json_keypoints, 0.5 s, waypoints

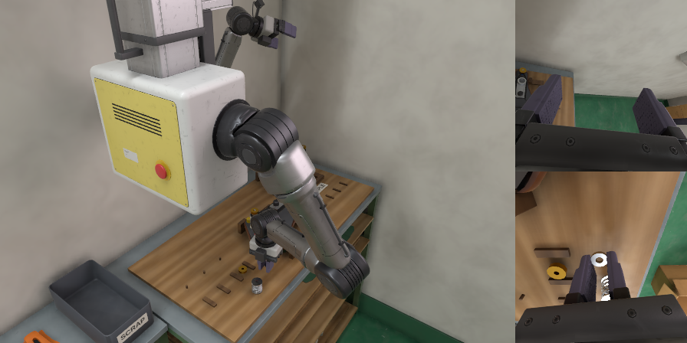R 235 -88 60, 0 0 -100, 19 -98 0, 18. L 624 128 691, 82 -42 -39, -20 -85 49, 94. Base. Camera -518 -653 972, 68 53 -51, 61 -79 -1
{"right": {"points": [235.2, -88.0, 180.2, 231.5, -69.3, 60.2, 238.5, -106.2, 60.1]}, "left": {"points": [525.3, 178.9, 737.1, 612.3, 80.1, 718.7, 635.3, 176.7, 662.6]}, "base": [0.0, 0.0, 0.000]}

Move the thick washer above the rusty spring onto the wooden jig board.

{"right": {"points": [234.6, -87.6, 148.4, 235.2, -72.4, 28.5, 233.4, -102.0, 28.4]}, "left": {"points": [525.3, 178.8, 737.0, 612.3, 80.0, 718.7, 635.3, 176.6, 662.6]}}
